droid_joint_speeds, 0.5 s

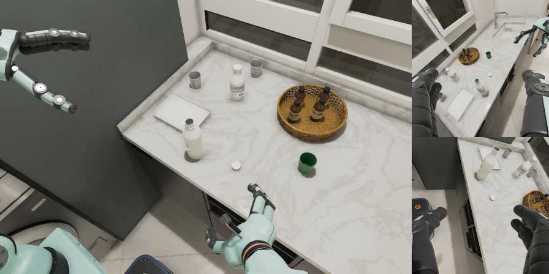R joints 21 -1 8 128 25 42 -44, 504 -218 305, 42 54 -73, 91 -29 31, 127, tips 0 -76 177, 15 74 179, -15 74 179. L joints 21 -17 13 108 20 68 -16, 500 219 569, 59 -61 -53, -78 -58 -21, 152, tips 0 92 177, 15 -91 178, -15 -91 178. Torso joints 528. Camera 335 -329 934, 41 40 -82, 60 -80 -10

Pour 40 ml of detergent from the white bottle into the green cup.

[-0.41, 0.31, 0.10, 0.08, -0.34, -0.83, 1.25, 0.33, 0.000, 0.023, -0.001, 0.000, -0.019, -0.002, 0.000, -0.019, -0.002, 0.00, 0.00, 0.00, 0.00, 0.00, 0.00, 0.00, 0.00, 0.000, 0.000, 0.000, 0.000, 0.000, 0.000, 0.000, 0.000, 0.000, 0.000]
